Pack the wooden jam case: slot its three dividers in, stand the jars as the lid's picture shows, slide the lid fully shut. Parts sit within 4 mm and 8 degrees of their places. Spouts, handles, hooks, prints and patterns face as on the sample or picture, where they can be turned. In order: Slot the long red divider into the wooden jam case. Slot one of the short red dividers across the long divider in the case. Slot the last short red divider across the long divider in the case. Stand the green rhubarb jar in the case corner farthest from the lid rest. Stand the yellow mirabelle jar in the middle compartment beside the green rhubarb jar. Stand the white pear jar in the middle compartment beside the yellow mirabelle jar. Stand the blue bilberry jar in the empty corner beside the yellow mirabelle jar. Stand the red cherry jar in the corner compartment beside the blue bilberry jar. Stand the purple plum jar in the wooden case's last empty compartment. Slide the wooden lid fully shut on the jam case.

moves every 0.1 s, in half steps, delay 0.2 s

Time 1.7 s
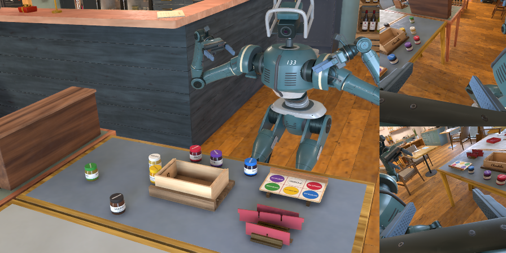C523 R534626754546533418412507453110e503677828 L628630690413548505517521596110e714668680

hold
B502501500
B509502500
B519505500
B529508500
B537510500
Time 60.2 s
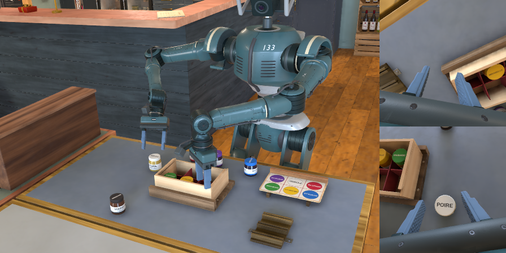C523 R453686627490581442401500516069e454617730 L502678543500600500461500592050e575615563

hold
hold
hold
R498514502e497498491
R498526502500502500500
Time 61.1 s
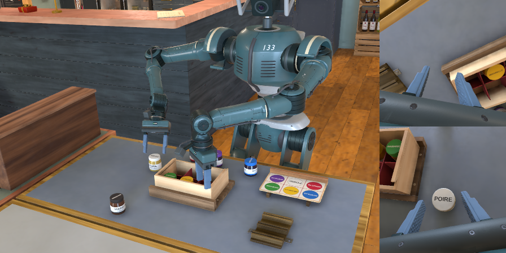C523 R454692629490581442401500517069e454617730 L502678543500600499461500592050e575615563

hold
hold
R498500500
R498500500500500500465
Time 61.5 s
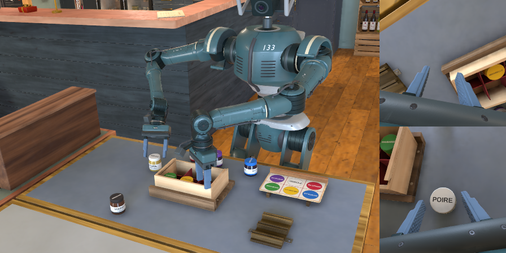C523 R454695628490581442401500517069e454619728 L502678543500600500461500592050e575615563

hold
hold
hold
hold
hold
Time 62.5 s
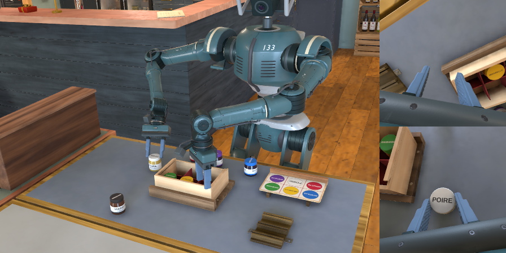C523 R454695628490581442401500517046e454619728 L502678543500600500461500592050e575615563

R519404485
R542408464
R566430446500502500500
R581460428e477518415
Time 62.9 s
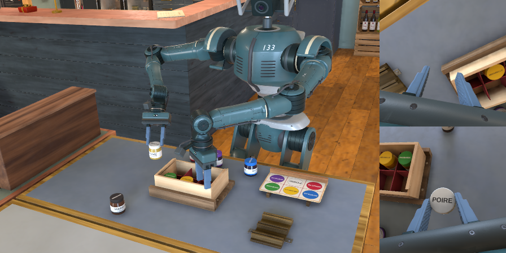C523 R456679626490581442402500517046e454615730 L502678543500600500461500592050e575615563

R588484421
R590498420
R592502420498502500500
R588502423e509532382
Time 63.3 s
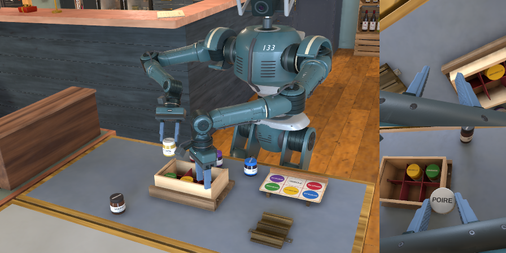C523 R473672611489581443402500518046e450618714 L502678543500600499461500592050e575615563

R582502430500502500500
R564500446
R543500462
R519500481
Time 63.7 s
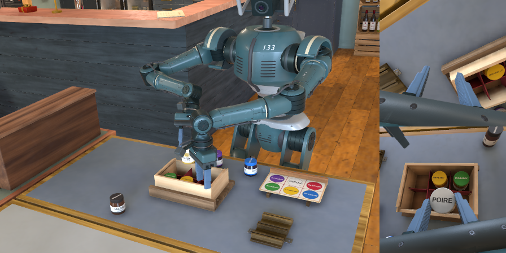C523 R491672595488581443402500520046e452625690 L502678543500600499461500592050e575615563

R507498495
hold
hold
R502510500500502500500
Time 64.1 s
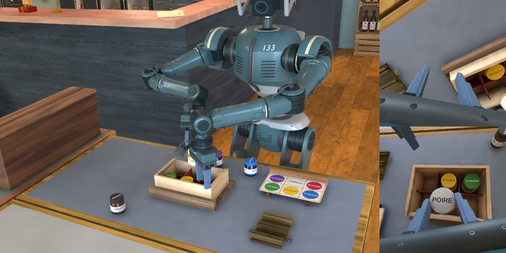C523 R495672592488581443402500520046e454628682 L502678543500600499461500592050e575615563

R504526499500504500500
R504544501
R502558500
R500564500
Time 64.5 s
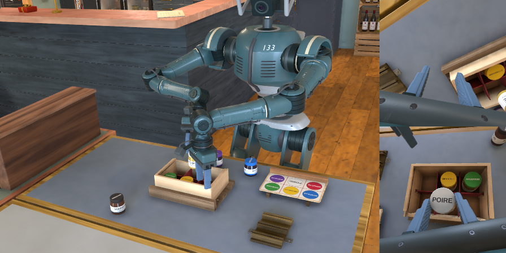C523 R495676592487581443402500521046e455629682 L502678543500600500461500592050e575615563

R500564500e510524504
R500552500
R500538500
R500526502
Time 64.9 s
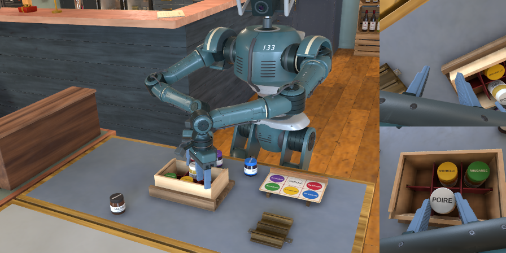C523 R495689592487581443402500521046e457635683 L502678543500600500461500592050e575615563

R500520502
hold
hold
hold
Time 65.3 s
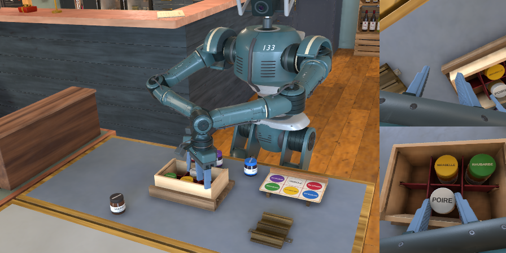C523 R495694592487581443402500521046e458638683 L502678543500600499461500592050e575615563

R500500500500500500500
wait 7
R500500500500500500510
R500500500500500500506
hold
hold
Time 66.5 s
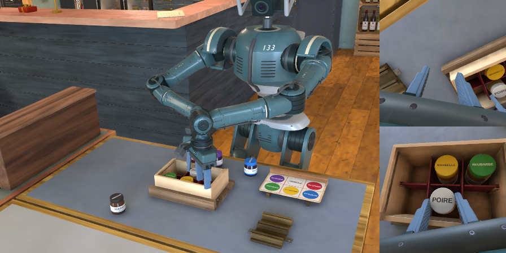C523 R495694592487581442402500521050e458638683 L502678543500600500461500592050e575615563

R500496500 L503500505500500500519
R500482500502500500500 L513502518
R500464500 L528504537
R500446500 L548506563
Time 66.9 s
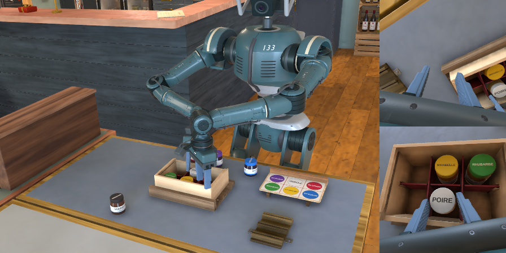C523 R495694592487581442402500521052e458638683 L503678544500600499461500592053e575615563

R500440510504500499500 L563508583
R499450540517496497500 L572508595502500498500
R502470575532492493518 L571510597
R501494608544490491500e476456535 L571510599
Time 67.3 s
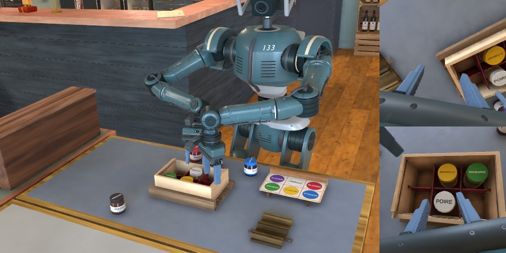C523 R495684592488582444402500521052e456634683 L511679556499600499461501592069e586616558

R502508626552488490500 L573508599
R500516634556486493500 L573508599
R501518630556488493500 L573510599
R500524613543490495500 L571510597
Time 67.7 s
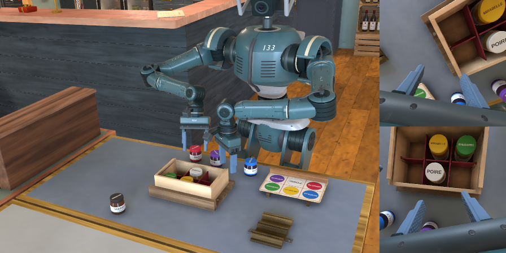C523 R495681612495595468401500515070e452625689 L526680576500600499461500592069e598618555

R499528591527494496500 L570512595
R499532567514498498500 L561520583
R499528542 L550526567
R499516520502500500500 L537530549
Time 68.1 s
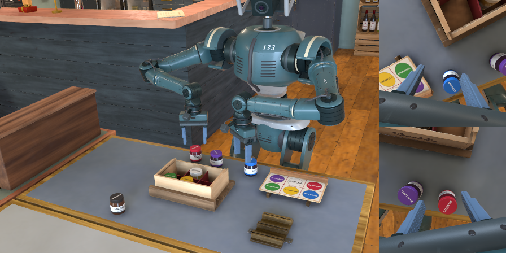C523 R495685636500600497400500507070e450623697 L541682596500600500461500592069e603622555

L525526533
L512516516
R500500500
hold
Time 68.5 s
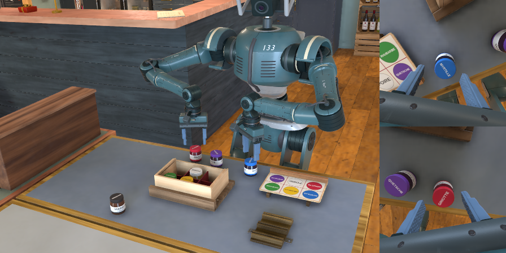C523 R495689642500600500400500507070e450624701 L549688608500600500461500592069e603627556

hold
L499510504500498500500e496500501
L499522506500496500500e495508503
L499532504e497514506
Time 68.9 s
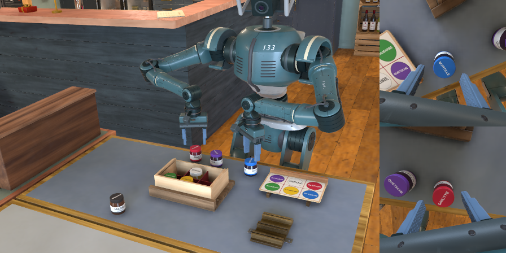C523 R495689642500600500400500507070e450624701 L549689608500600500461500592069e603628556

L500534500
L500522500
L500508500
hold
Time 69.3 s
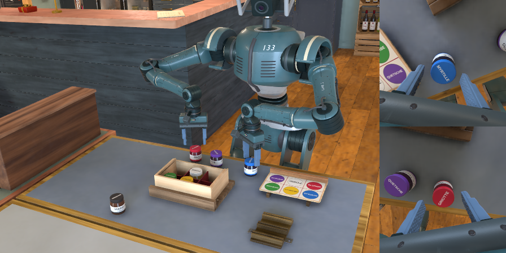C523 R495689642500600500400500507070e450624701 L549695609500600500459500591069e603630557

L500500500500500500465
hold
hold
hold
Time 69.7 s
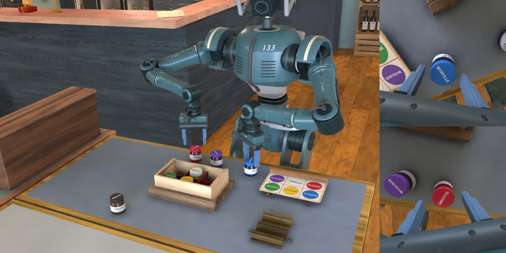C523 R495689642500600500400500507070e450624701 L549695609500600500459500591062e603631557

hold
hold
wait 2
L500476500
L498448498500498500500
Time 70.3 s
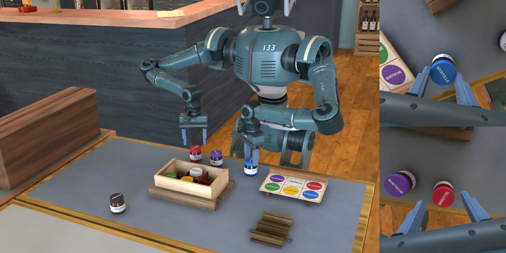C523 R495689642500600500400500507070e450624701 L549695609500600500459500591046e603631557

L489414490500490500500
L477396480500478500500
L448408457500456500500
L423436437500434500500
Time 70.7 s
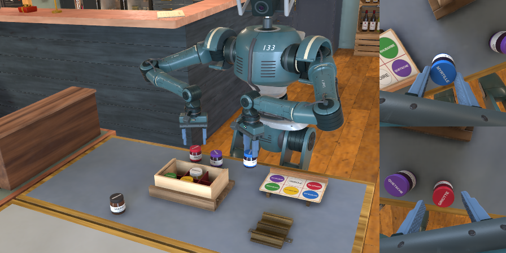C523 R495689642500600500400500507070e450624701 L548683608500600500455500589046e602626556

L407468422500418500500e465476502
L400488417498412500500
L399500414498410502500
L399502414498410502500
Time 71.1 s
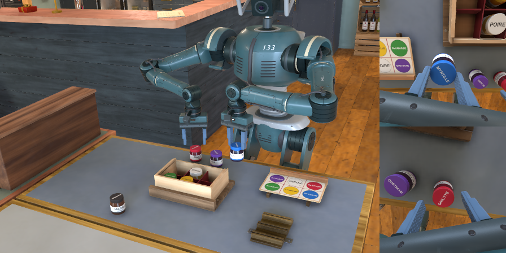C523 R495689642500600500400500507070e450624701 L532671594501600501418500557046e597619555

L402502417498412502500
L407502422498418502500
L427502437498436502500
L448500457498456502500
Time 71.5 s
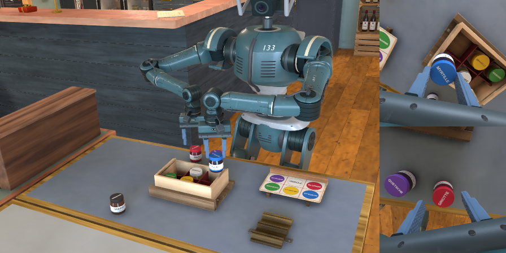C523 R495689641500600500400500507070e450624701 L512672577501600501400501497046e586619558

L473500477498476502500
hold
hold
hold
